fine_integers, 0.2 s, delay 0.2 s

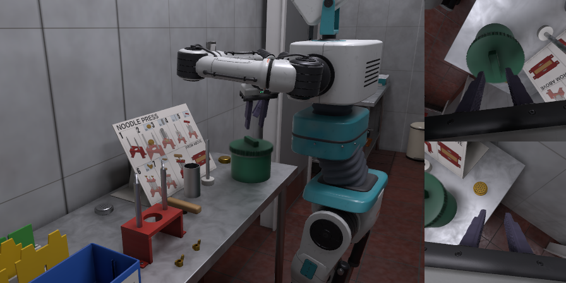R 453 -254 207, 40 25 -88, 54 -84 0, 40. L 336 -27 220, 25 -24 -94, 62 79 -4, 44. Base. Camera -319 1171 564, 55 -78 -29, -82 -58 -1
45331,-25359,20696,-28097,-8168,-7046,4000,33601,-2708,21970,9136,26649,-2089,4440,0,0,0

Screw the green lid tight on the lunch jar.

done
